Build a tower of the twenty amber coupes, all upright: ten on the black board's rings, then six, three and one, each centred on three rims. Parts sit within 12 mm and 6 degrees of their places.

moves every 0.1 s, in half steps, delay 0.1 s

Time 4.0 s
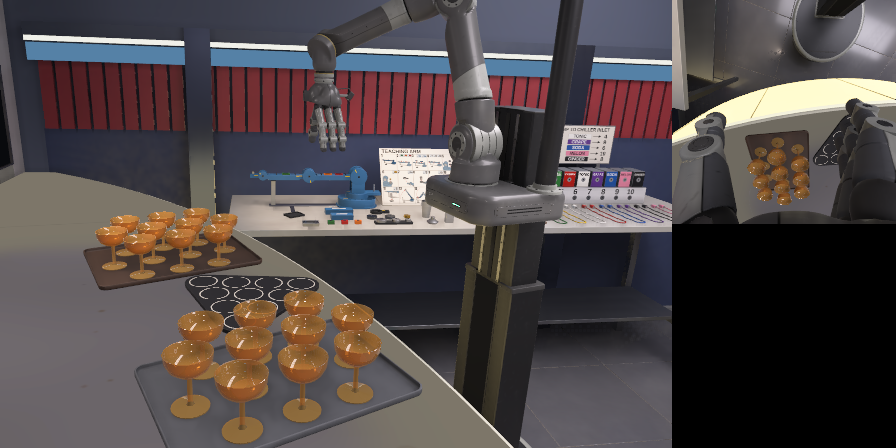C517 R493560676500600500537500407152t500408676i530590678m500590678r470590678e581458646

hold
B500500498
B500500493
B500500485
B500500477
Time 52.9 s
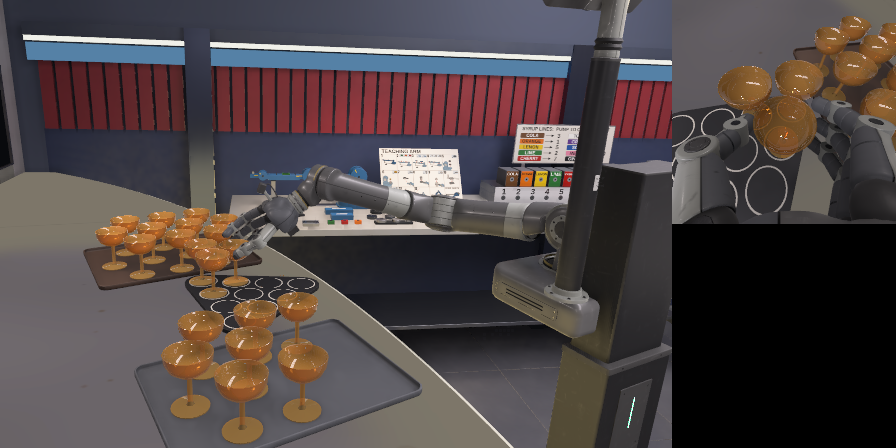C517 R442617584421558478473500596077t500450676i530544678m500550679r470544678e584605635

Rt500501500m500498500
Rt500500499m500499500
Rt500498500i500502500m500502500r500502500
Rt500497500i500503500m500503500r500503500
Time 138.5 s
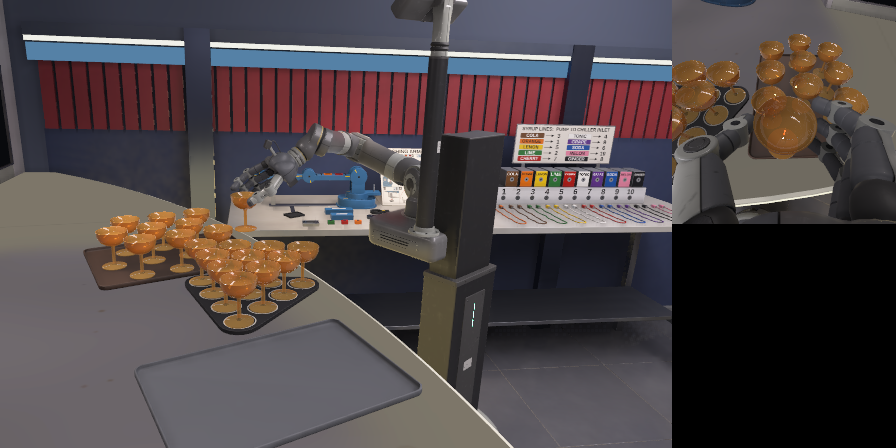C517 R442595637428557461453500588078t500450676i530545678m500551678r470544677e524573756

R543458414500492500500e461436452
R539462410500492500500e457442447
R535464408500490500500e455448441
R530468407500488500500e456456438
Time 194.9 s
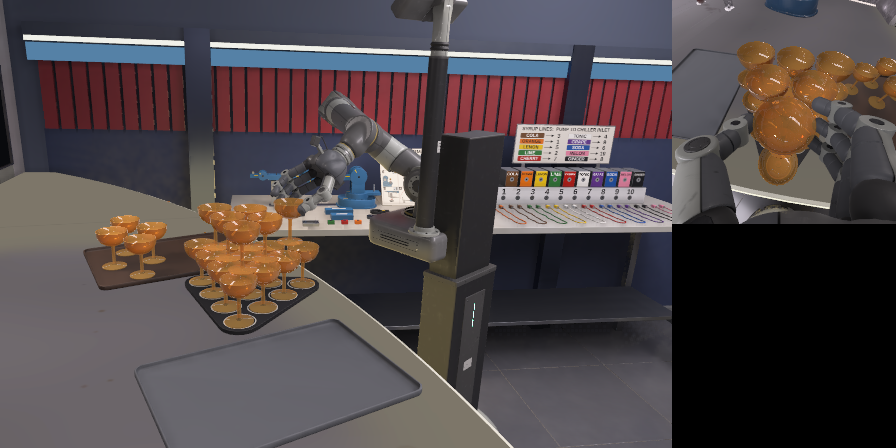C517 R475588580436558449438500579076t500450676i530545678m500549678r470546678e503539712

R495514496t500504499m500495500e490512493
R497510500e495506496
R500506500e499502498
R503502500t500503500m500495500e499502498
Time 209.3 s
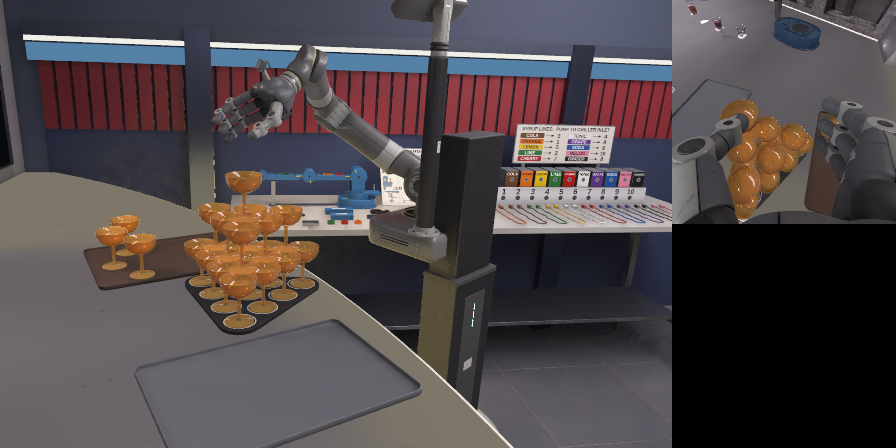C517 R440543585441557443430500571096t500440676i530558678m500559678r470558678e501544712

R425538567500514500500e498530534
R424544563500514500500e496532531
R426550561500514500500e495534526
R429552559500514500500e495536524
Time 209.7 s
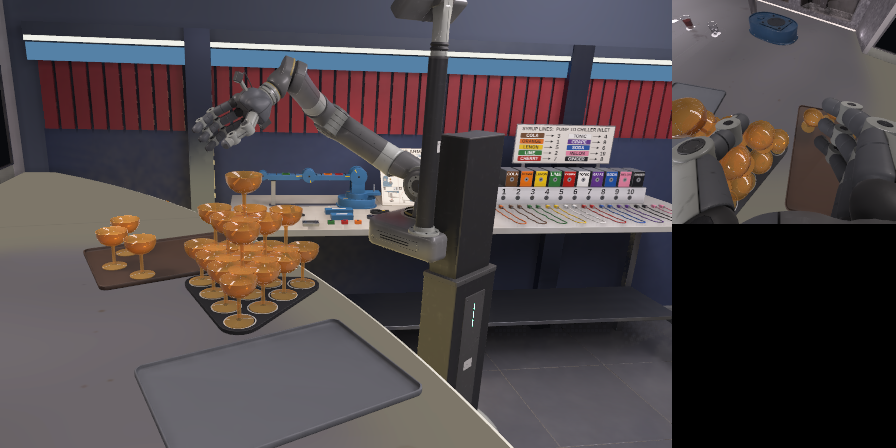C517 R423552599436557449438500578096t500440676i530558678m500559678r470558678e500551720

R428554557501514502500e494538522
R427554556501512502500e493540520
R428558555500510500500e492546519
R430560556500510500500e492546516
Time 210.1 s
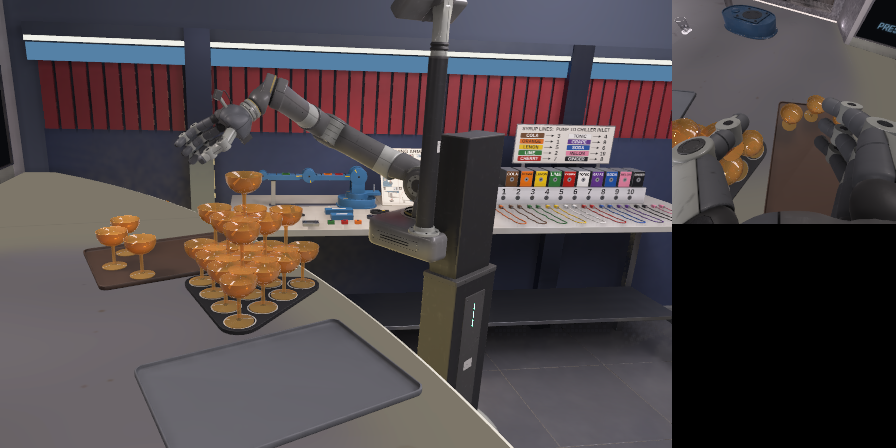C517 R407565612431557455445500584096t500440676i530558678m500559678r470558678e498560724

R428560555500510500500e493546513
R428560555500508500500e491548512
R430562553500508500500e492548509
R430562553500508503500e492548506
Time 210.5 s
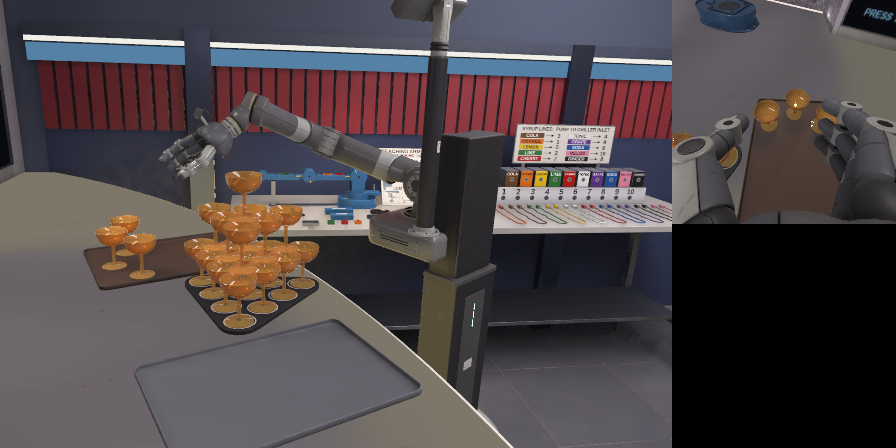C517 R391579624429558460450500587096t500440676i530558678m500559678r470558678e496571726

R429560552500506503500e494548505
R429560552500504500500e492546499
R429562552500504500500e487548493
R429560549e487544490
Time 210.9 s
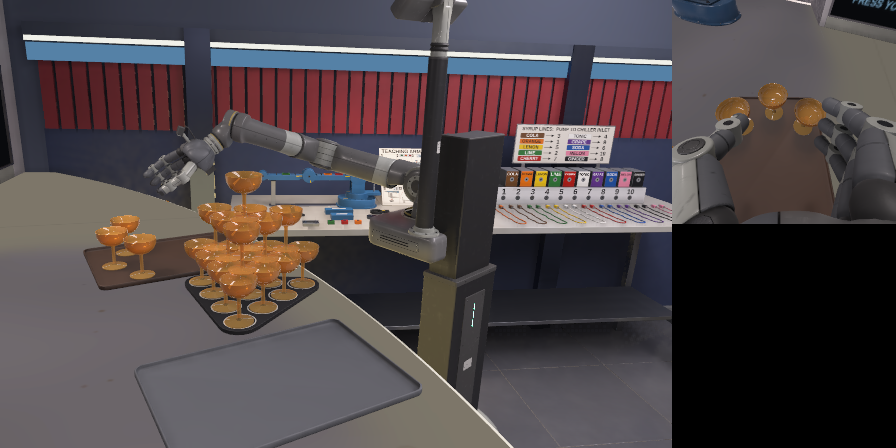C517 R374593636428558462453500588096t500440676i530558678m500559678r470558678e494582726

R436554541500504503500e492540489
R447548533e488534484
R463534518500502500500
R475520507
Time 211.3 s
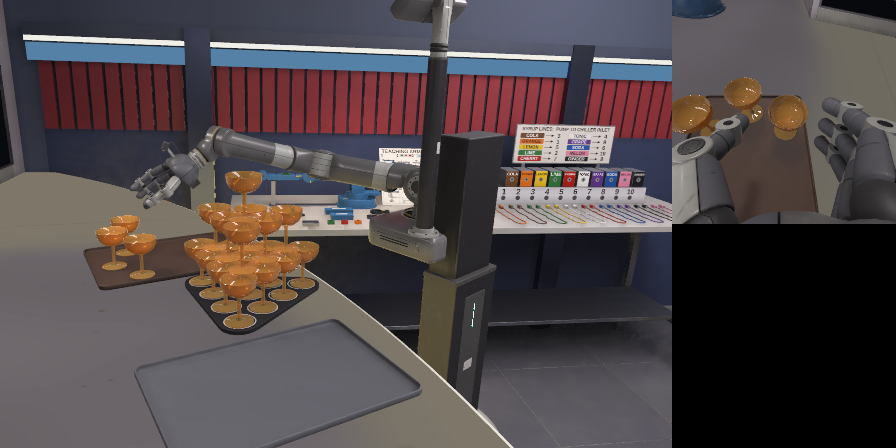C517 R362603643427558463455500589096t500440676i530558678m500559678r470558678e492589723

R488512501
hold
hold
hold
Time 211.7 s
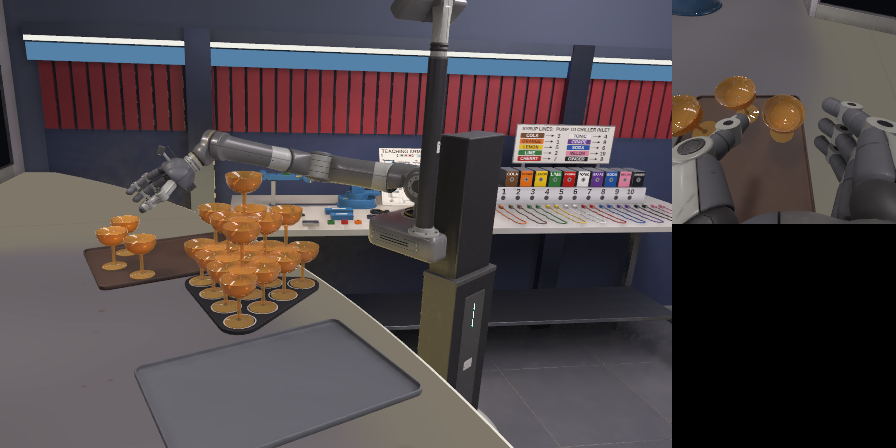C517 R361605643427557463455500589096t500440676i530558678m500559678r470558678e491589722

hold
R480522490500502500500
R464544482
R457554477
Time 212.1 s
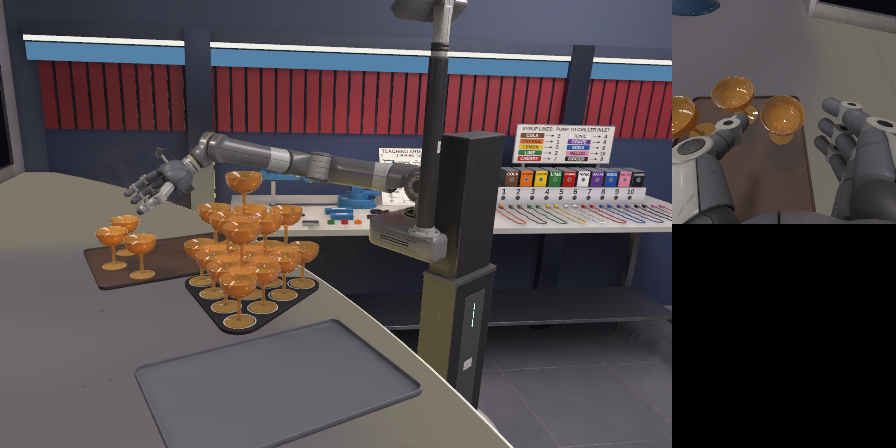C517 R357610641427558464456500590096t500440676i530558678m500559678r470558678e489591718

R463550481e484530459
R476536488
R487522493
R495508496
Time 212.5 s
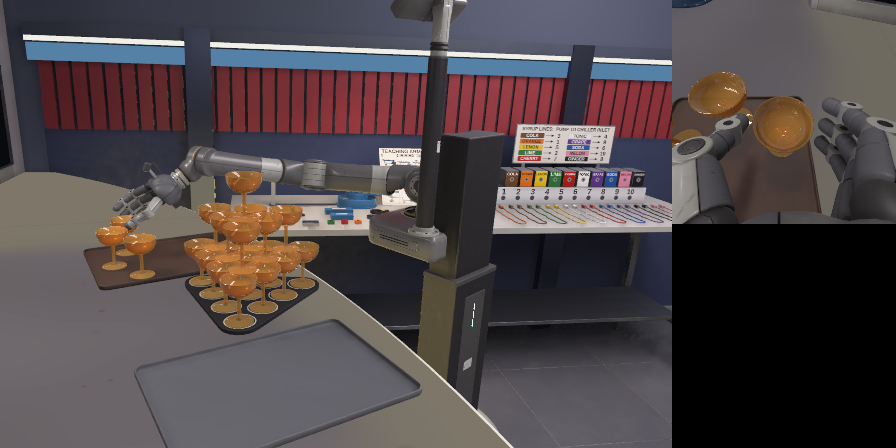C517 R350618638427558464456500590096t500440676i530558678m500559678r470558678e486595711

hold
R500500500
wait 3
Rt500509500i500492500m500492500r500491500
Rt500511500i500489500m500489500r500489500
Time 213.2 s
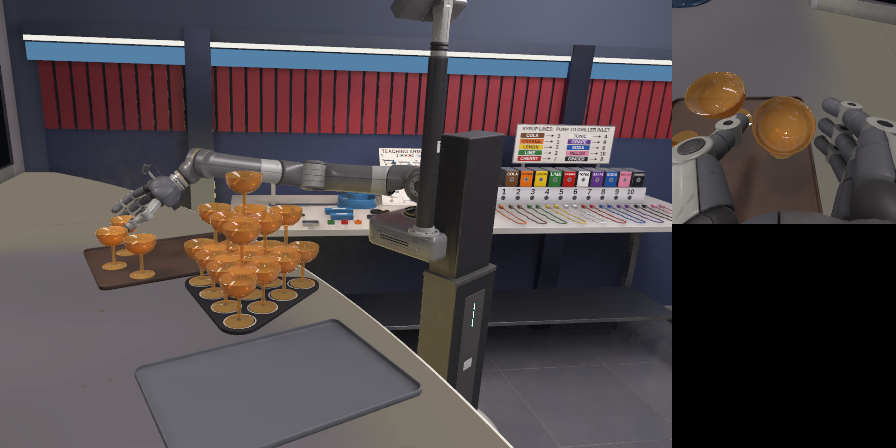C517 R350618638427557464456500590096t500440676i530558678m500559678r470558678e486595711

Rt500501500i500499500m500501500r500499500
Rt500504500i500498500m500499500r500498500
Rt500509500i500496500m500496500r500496500
Rt500514499i500492500m500491500r500492500
